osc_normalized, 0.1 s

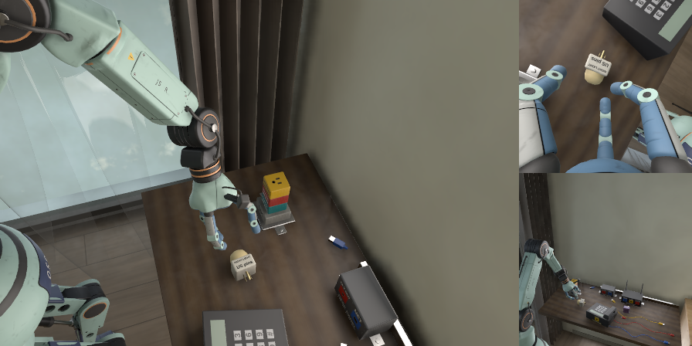R 409 -199 95, -4 -46 -89, -97 22 -7, 53, tips 0 -69 147, 15 9 146, -15 8 146. Base. Camera 210 -587 847, 37 51 -78, 84 -54 4

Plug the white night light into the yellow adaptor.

[-0.003, -0.011, -0.013, -0.012, 0.038, 0.036, 0.24, 0.000, 0.000, 0.000, 0.000, 0.000, 0.000, 0.000, 0.000, 0.000, 0.000, 0.000, 0.000]
